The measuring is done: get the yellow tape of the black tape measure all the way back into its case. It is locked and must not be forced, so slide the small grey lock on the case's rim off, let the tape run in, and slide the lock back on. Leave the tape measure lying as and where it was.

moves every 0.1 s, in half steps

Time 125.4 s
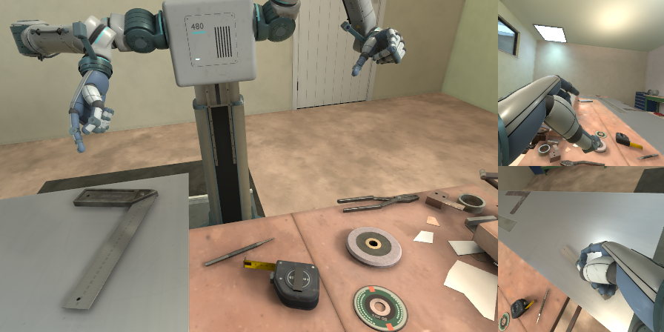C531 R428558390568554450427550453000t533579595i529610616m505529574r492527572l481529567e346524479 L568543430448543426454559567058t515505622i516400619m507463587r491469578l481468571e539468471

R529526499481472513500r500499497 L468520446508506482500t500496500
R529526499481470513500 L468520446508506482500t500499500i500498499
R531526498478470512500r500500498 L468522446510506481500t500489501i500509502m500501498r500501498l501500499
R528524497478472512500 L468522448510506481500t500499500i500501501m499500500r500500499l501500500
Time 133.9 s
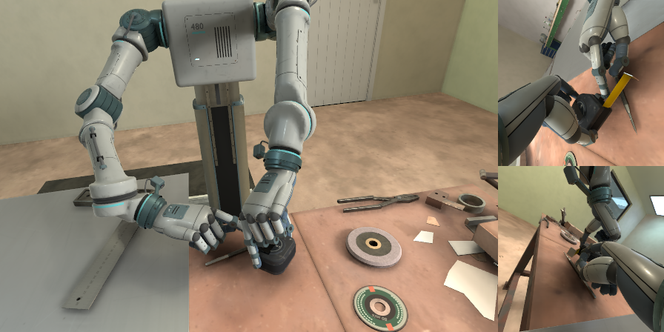C531 R481607356550586495583450474000t533578594i529610616m505529574r492526569l481529564e399563438 L504598344520594471569508572039t515495623i515414623m507468570r492471564l483469557e522503442

R516504496
R515500492
R505500488 L500498502
R498500486 L499500504
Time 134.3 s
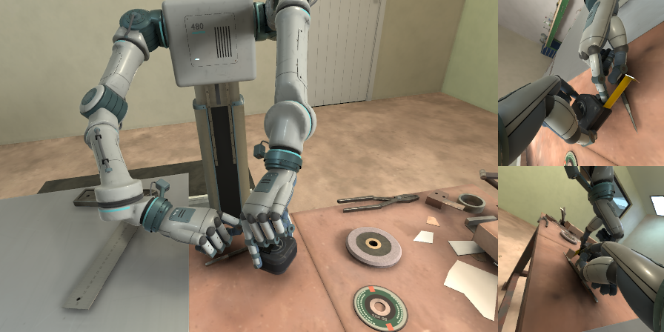C531 R484608355550586495583450474000t533578594i530608616m505529574r492526569l481529564e403562436 L504598344520593471569508572039t513495623i514414623m507468570r492471564l483469557e522503442

R492500485 L500500506
R492498485i497503499 L502500508
R492498484i497503499 L502500510
R491498482i497504499 L502500510
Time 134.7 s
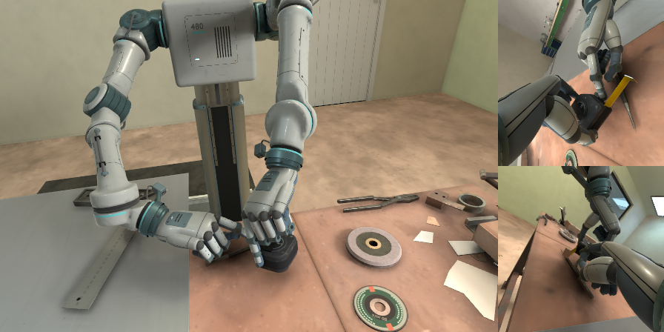C531 R482608352550586495583450475000t533578594i532609616m505529574r492526569l481529564e406561435 L505598345520593471568508572039t515495623i513414622m507468570r492471564l483469557e524503443

R491498482i496503499 L501502510t503454487i506542494l501500500
R491498482i493504498 L503504512
R494496485i491502499 Lt501454487
Ri490505498 L500504508t500456487i507545494
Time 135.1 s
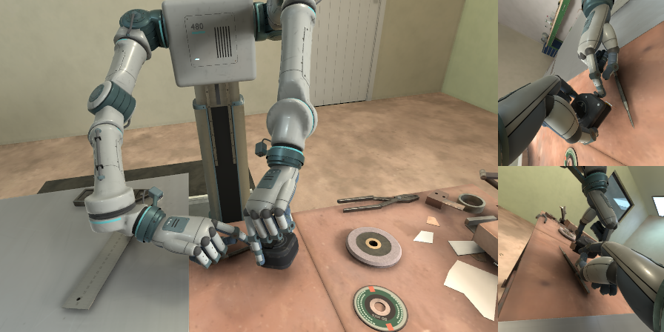C531 R481609351550587495584451476000t533578594i535608616m505529574r492526569l481529564e410559433 L505598346520593470568508573038t517493623i513411622m507468570r492471564l483469556e526502443

Ri489505498
Ri488506498 Lt499457487
hold
Ri487505498
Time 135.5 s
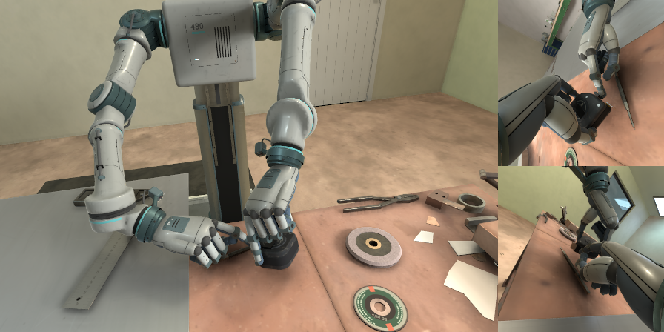C531 R482609351549587495584451477000t533578594i534608616m505529574r492526569l481529564e410559433 L505597345520593470568509573038t515492623i514410622m507468570r492471564l483469556e525502443

Ri487506498
hold
Lt500459488
Ri488507497
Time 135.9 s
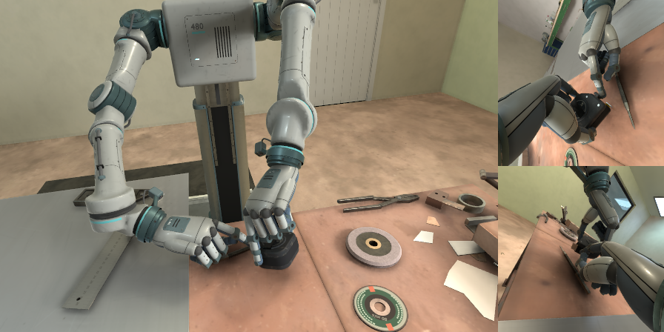C531 R482609351549587495584451477000t533578594i532608616m505529574r492526569l481529564e410559433 L505597345520593470567509573038t515491623i514409622m507468570r492471564l483469556e525502443

Ri487507497
Ri487507496
Ri487505497
Ri487504497
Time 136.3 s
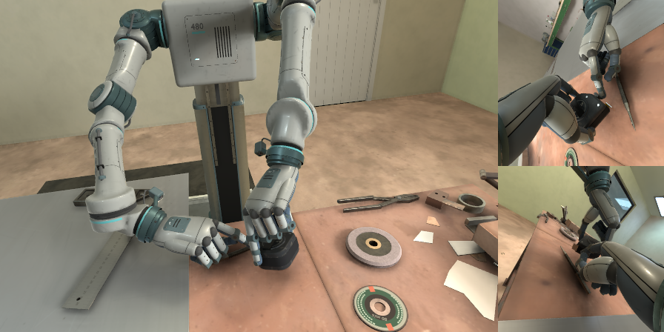C531 R482610351549587495584452477000t533578594i530609616m505529574r492526569l481529564e411559433 L505597345520593470567509573037t513490622i514408622m507468570r492471564l483469556e526502443

Ri488507496 Lt502461489
hold
hold
Ri489508496
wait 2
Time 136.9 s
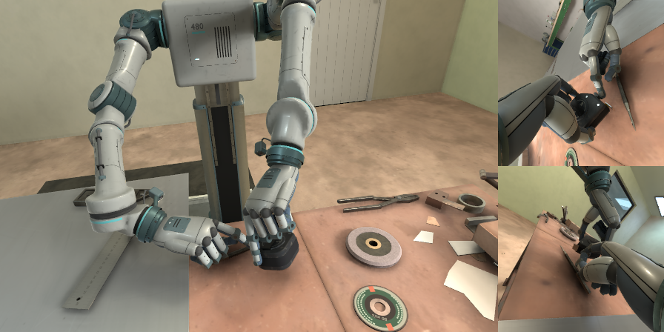C531 R482610351549587495585452477000t533578594i528609616m505529574r492526569l481529564e411559433 L505597345520593470567509573037t513490622i514408622m507468570r492471564l483469556e526502443

Ri489508495
hold
R492492492 L498510507
R489494497i489507497 L494510501
R488498501i490507496 L494508500
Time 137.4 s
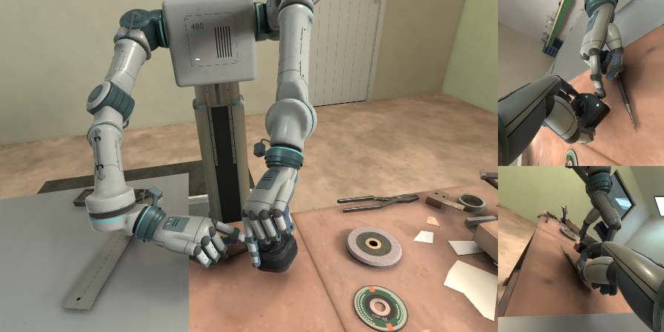C531 R481610351549587495584452477000t533578594i526611615m505529574r492526569l481529564e409560434 L504597344520594471568509573037t513490622i515408622m507468570r492471564l483469556e524502443

R488498503i491506497 L494506500
R488490503i492506497 L496506501
R488476503i493507497
R488464503i495505497 L511504493502496500500t505462489
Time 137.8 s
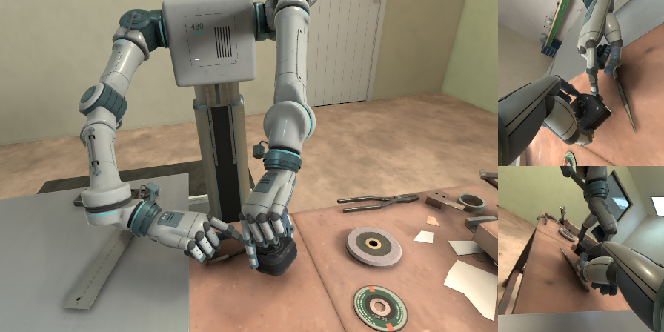C531 R479607352550587495583451475000t533578594i518618612m505529574r492526569l481529564e404561435 L504599344520594471568508573037t510492622i519412623m507468570r492471564l483469556e522503442

R489460505i506496502 L525500475502482500500t508459489i501546493
R484456508i510494503 L534504463500472500500t509458488
R474448513i509493504 L540510455500466498500
R465444517 L535516460500470498500t508457488
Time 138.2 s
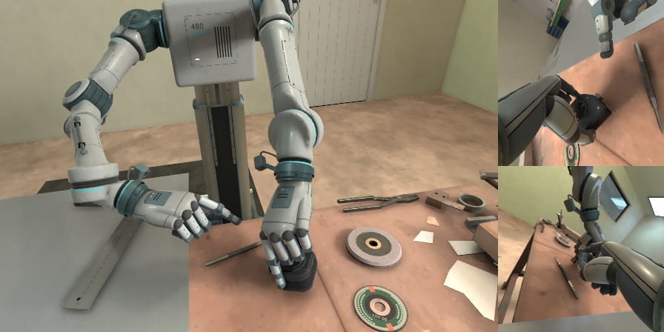C531 R474596355550587494583451474000t533578594i528612615m505529574r492526569l481529564e394558437 L513600336526594477551507586038t513493623i516412623m507468570r492471564l483469556e512511441

R458452521 L516520473498478500500
R449458525e444490523 L509522485498484500500
R445466526e445494528 L503520495
R448474524 L500514500
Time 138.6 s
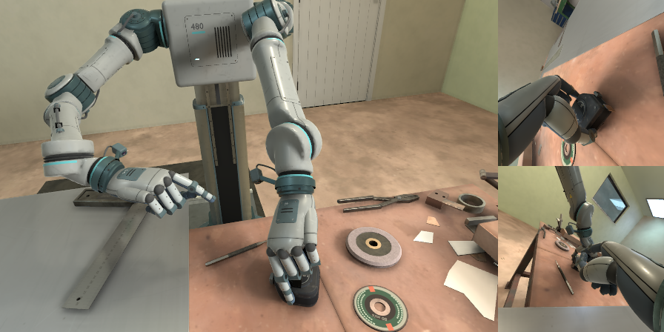C531 R463588360550587494583451474000t533578594i529610616m505529574r492526569l481529564e381555442 L514604333527594479543507590038t515493623i516413623m507468570r492471564l483469556e507521440

R460482521
R474490513 L500506500
R489498505
hold
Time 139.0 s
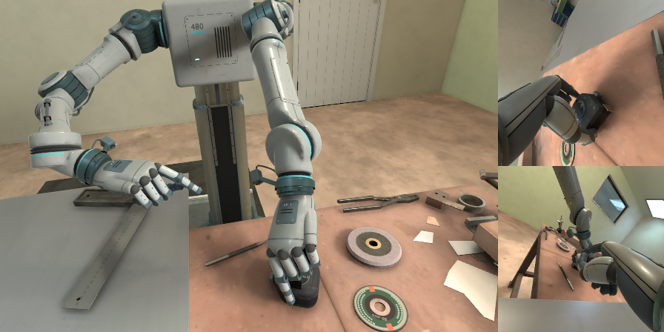C531 R458586363550586494583450474000t533578594i529610616m505529574r492526569l481529564e375553445 L514605333528594479543507590038t515493623i516413623m507468570r492471564l483469556e507521440

hold
hold
L500500500
hold
hold
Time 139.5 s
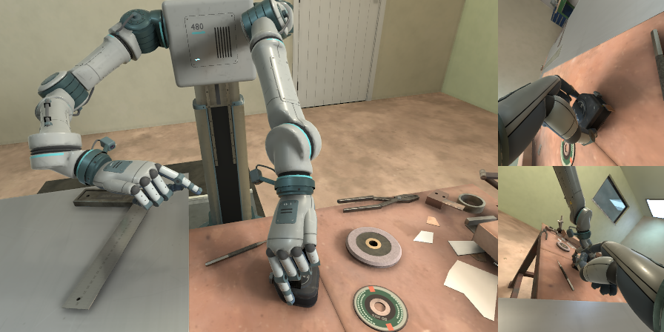C531 R458586363550586495583450474000t533578594i529610616m505529574r492526569l481529564e375554445 L514604333528594479543507590038t515493623i516413623m507468570r492471564l483469556e507521440

hold
hold
L500498500500500500500
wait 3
Lt505457488i503541494
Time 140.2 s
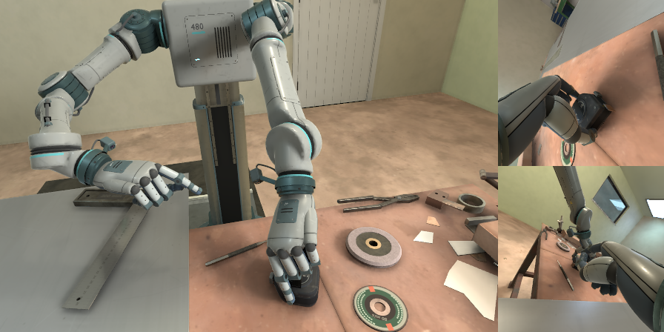C531 R458586362550586495583450474000t533578594i529610616m505529574r492526569l481529564e375553445 L514604334527594480543507590038t515493623i516413623m507468570r492471564l483469556e507520440

L500504500t502479497i500520500r500500499
L502506500t499500500i500499500r500500501
L501506498t499502500i500498500r499500500
Lt500504500i501497500r500500499
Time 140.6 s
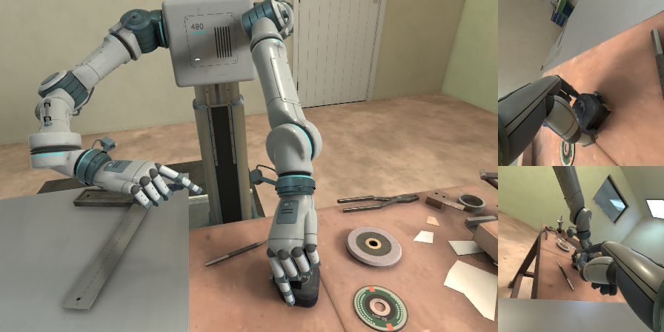C531 R458586363550586495583450474000t533578594i529610616m505529574r492526569l481529564e375553445 L514605333528594479543507590042t515496623i516410622m507468570r492471564l483469556e507521440

Lt501508499i501492498m500499505r500500503l500500503
Lt500507499i500493498m500498509r500499507l500500505
L500500500t500502499i500496499m500498509r499499506l499499510
Lt500498500i499501500m499497509l500500506
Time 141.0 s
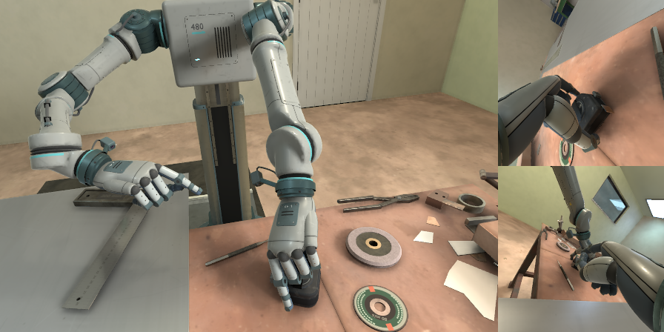C531 R458586362550586495583451474000t533578594i529610616m505529574r492526569l481529564e375554445 L515605333528594479543507590053t515502622i516403620m507466578r492470570l483469562e508522440

Lm499498507r499499503
Lm499498506r500499503l500500505
Li500501500m500499504r500499503
Lr500499503
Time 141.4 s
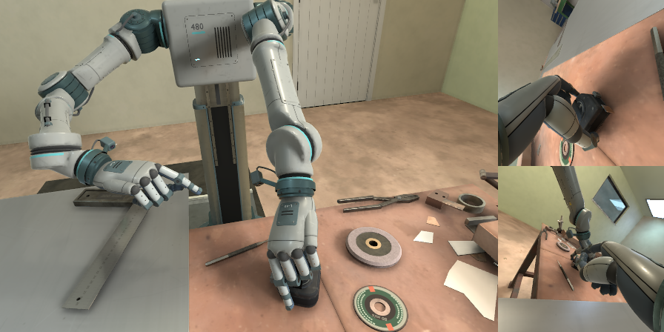C531 R458586362550586495583451474000t533578594i529610616m505529574r492526569l481529564e375553445 L515605333528594479543507590051t515500622i515405621m506464585r492469574l482469567e508521440

Lr499499503l501499502
hold
Ll500499501
Ll500499501
Ll500499501
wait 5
L500498500
L500494500
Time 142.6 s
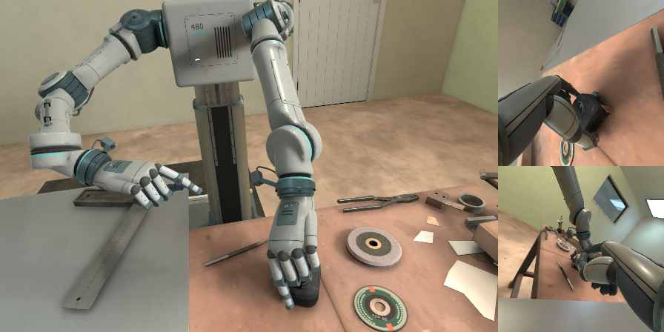C531 R458586362550586495583451474000t533578594i529610616m505529574r492526569l481529564e375553445 L515605333528594479543507590050t515500622i515405621m506464586r491468578l481468570e508521440

L500490500500502500500
L500488500502504501500
L502484500507506504500
L502478500510508506500t500499500i500497500
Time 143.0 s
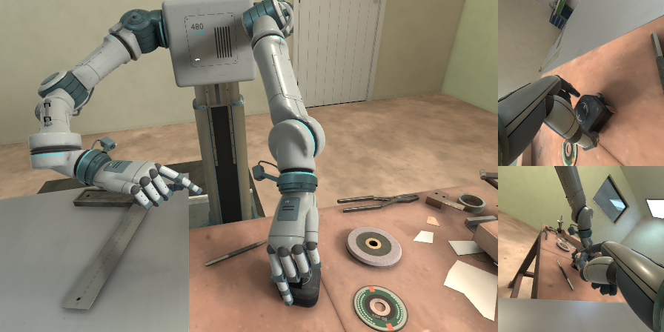C531 R458586362550586495583450474000t533578594i529610616m505529574r492526569l481529564e375553445 L515602333526595481545506589050t515500622i515405621m506464586r491468578l481468570e508520440

L500476502510510508500t500488500i500504501
L499476504508510508500i500505501
L496480507508510508500t500490500i500508502
L493486512510510508500t500499500i500507501
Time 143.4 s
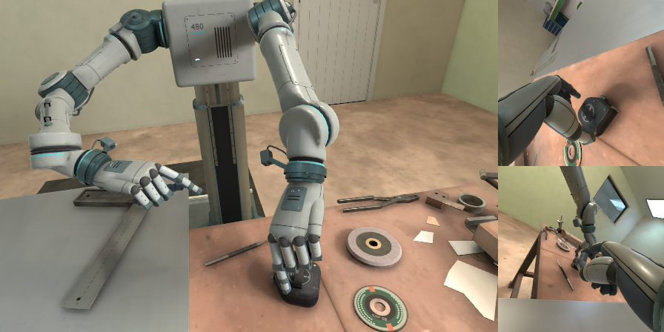C531 R458586362550586495583450474000t533578594i529610616m505529574r492526569l481529564e375553445 L514598334520597485551503586039t516490622i515409622m506464586r491468578l481468570e511519440

L493494514510510506500i500508501
L493500512507508504500
L494502508
L497502503500502502500t499499500
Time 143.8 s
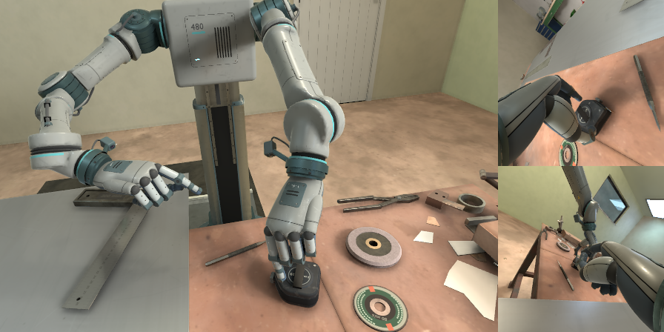C531 R458586362550586495583451474000t533578594i529610616m505529574r492526569l481529564e375553445 L512597337515598490556500583035t516490622i516417623m506464586r491468578l481468570e512518440

hold
Lt500498500
Li499504500
L489506505500502500500i499501500
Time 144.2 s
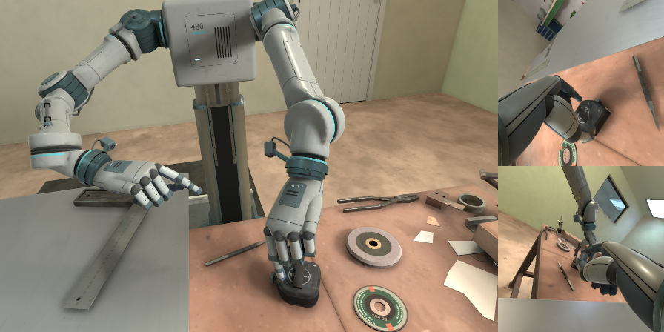C531 R458586362550586495583451474000t533578594i529610616m505529574r492526569l481529564e375553445 L512597337514598490557500582032t515488622i515419623m506464586r491468578l481468570e512518440

L472516513500508500500t500499500
L469524514500510500500
L480526509500508500500
L493526504
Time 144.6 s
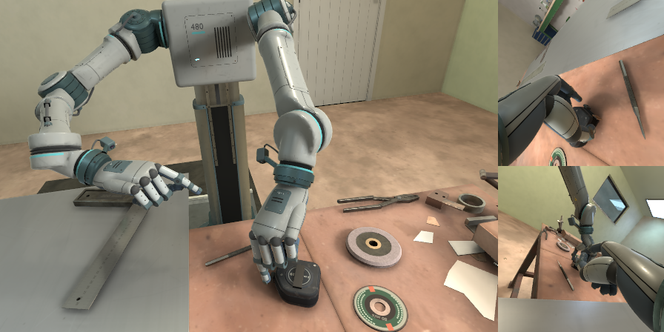C531 R458586363550586495583450474000t533578594i529610616m505529574r492526569l481529564e375553445 L506602340514598489562500579031t515487622i515418623m506464586r491468578l481468570e511518440

L498524500500502500500
L500516500
L500506500
hold
Li500501500
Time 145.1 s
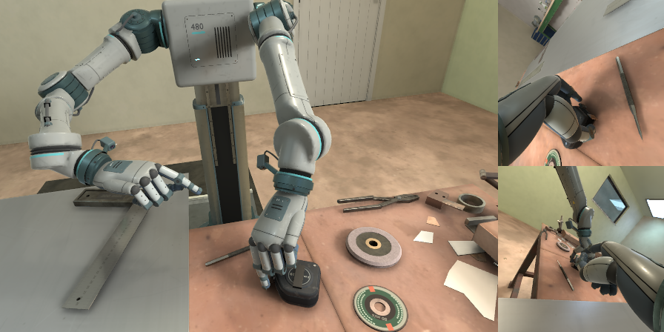C531 R458586362550586495583450474000t533578594i529610616m505529574r492526569l481529564e375553445 L506605340514598489562500578031t515487622i515418623m506464586r491468578l481468570e511521440

Lt500489500i500512500
hold
Lt500490500i500510500
Lt500497498i501511499r500501499
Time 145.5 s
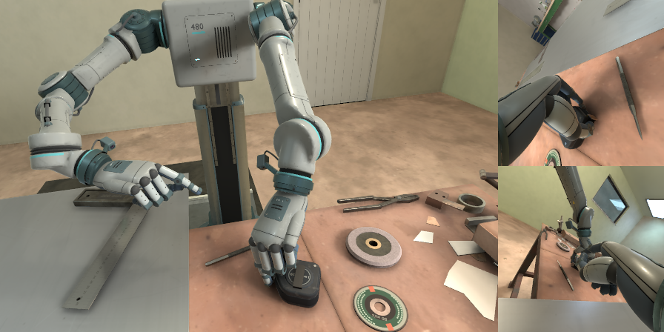C531 R458586362550586495583451474000t533578594i529610616m505529574r492526569l481529564e375553445 L506605340514598489562500578022t515482623i514425623m506464586r491468578l481468570e511521440

Lt502481494i504527494m500502496r501501496l501500498
Lt504466487i507540487l502501496
Lt504462485i506538486m500502496r500501496
Lt504461484i506535486m500502496r500501496l502500496
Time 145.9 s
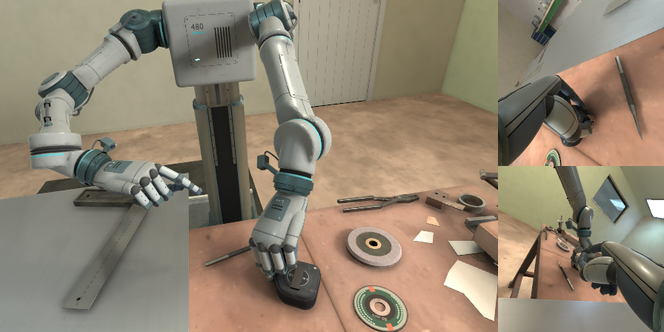C531 R458586362550586495583451474000t533578594i529610616m505529574r492526569l481529564e375553445 L506605340514598489562500578014t515479621i515435622m506465583r492469575l483469566e511521440

Lt504465487i505531489m500502496r500501496l502500496
Lt503474491i503523493m500501496r500501496l501500496
Lt504484496i501515497m500501496
Lt502492498i500507498m500500499r500500499l500500499
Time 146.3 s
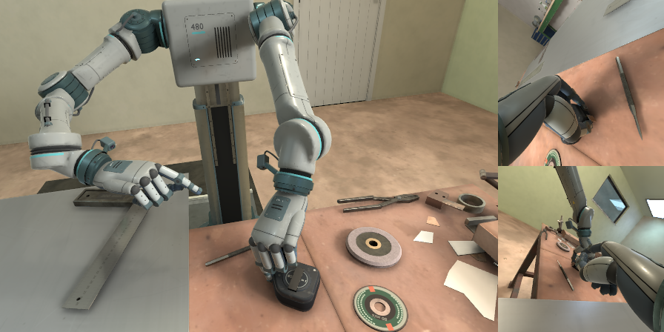C531 R458586362550586495583451474000t533578594i529610616m505529574r492526569l481529564e375553445 L506605340514598489562500578013t514478621i517434623m506467579r492470571l483469562e511521440

Lt500501500i501501500m500500502r500499502l500500502
Lt499502500i501499500
Lt499503500i500497500
Lt500508499i500488500m500499503r500500502l500500502
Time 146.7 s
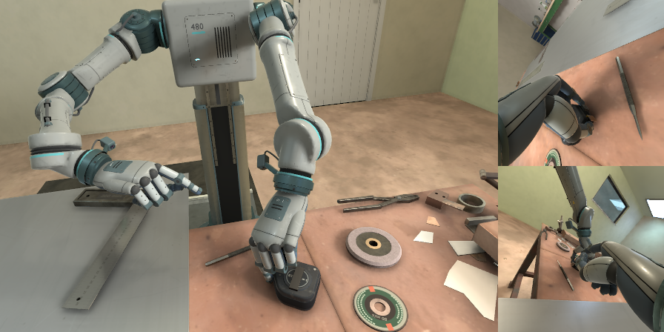C531 R458586362550586495583451474000t533578594i529610616m505529574r492526569l481529564e375553445 L506605340514598489562500578018t514482622i517431623m506467580r492469573l483469563e511521440

Lt500508500i499486500m500499503r500500502l500500502
Lt501505500i499490500m500497505r499499503l500500502
Lt501500501m500498504r499499503l500500502
L500498500i499499500m500498504l500499503
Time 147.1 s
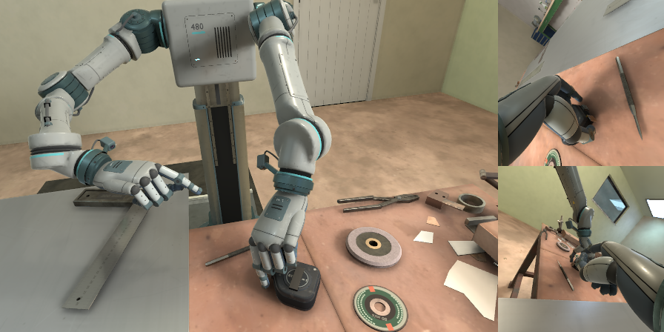C531 R458586362550586495583451474000t533578594i529610616m505529574r492526569l481529564e375553445 L506605340514598489562500578032t515488622i516418623m506465585r491469576l483469566e511521440

L500496500t500499500r500500502l499498505
L500482500l500499503
L502464501l500499502
L506446509l500500502e498446507
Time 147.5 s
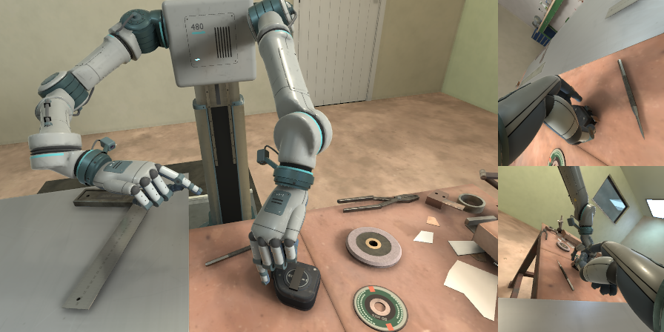C531 R458586362550586495583451474000t533578594i529610616m505529574r492526569l481529564e375553445 L507601340514598489562500578031t515487622i515418623m506464587r491469578l482468569e510518440

L511438520e507426513
L522440538e515410519
L533456556e519408526
L535470565e524416531
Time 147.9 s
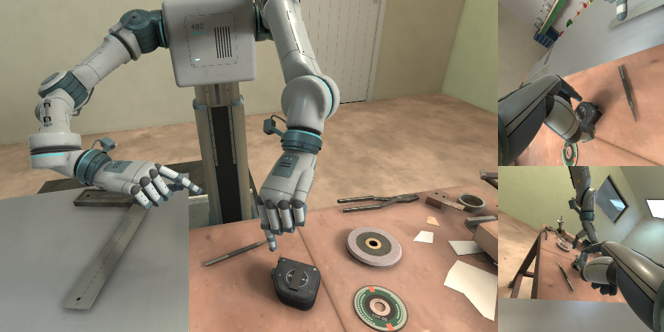C531 R458586362550586495583450474000t533578594i529610616m505529574r492526569l481529564e375553445 L511589348514598488562501578031t515487622i515418623m506464587r491469579l482468570e513499444

L538478569e531426533
L535482563e531440531
L527486551e525456527
L519490532e517472516
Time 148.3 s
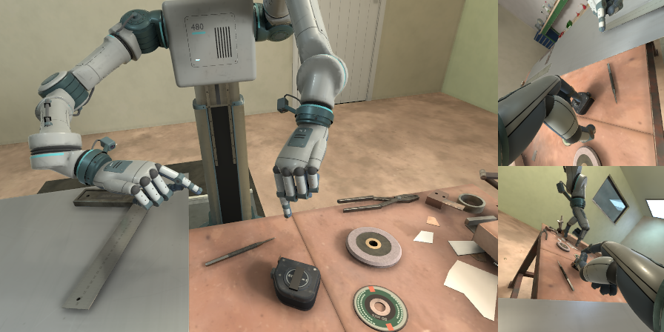C531 R458586363550586495583450474000t533578594i529610616m505529574r492526569l481529564e375554445 L518585361513598488562501578031t515487622i515418623m506464587r491469578l482468570e520485451

L507496513e505490505
L502502501502500500500e498500500
Le498502499
hold
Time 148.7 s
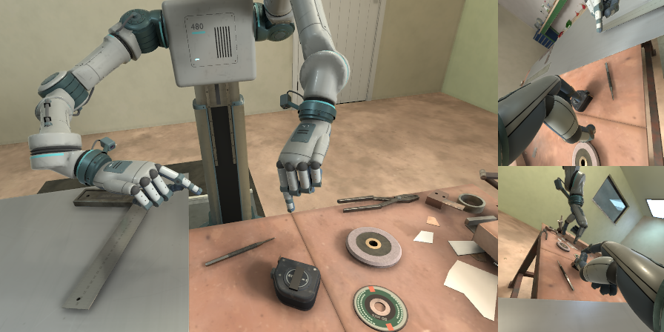C531 R458586362550586495583451474000t533578594i529610616m505529574r492526569l481529564e375553445 L519584363514598489562500578031t515487622i515418623m506464587r491469578l482468570e521484452

hold
hold
hold
hold
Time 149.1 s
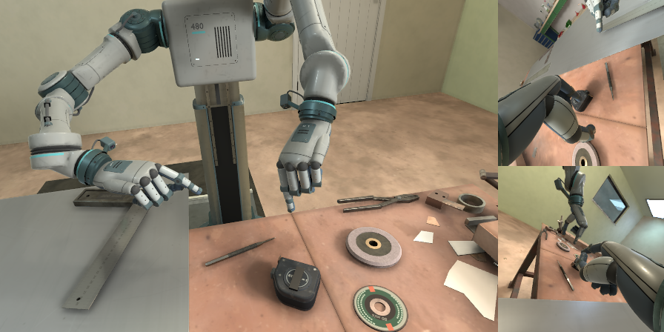C531 R458586362550586495583451474000t533578594i529610616m505529574r492526569l481529564e375553445 L519584363514598489562500578031t515487622i515418623m506464587r491469578l482468570e521484452

hold
hold
hold
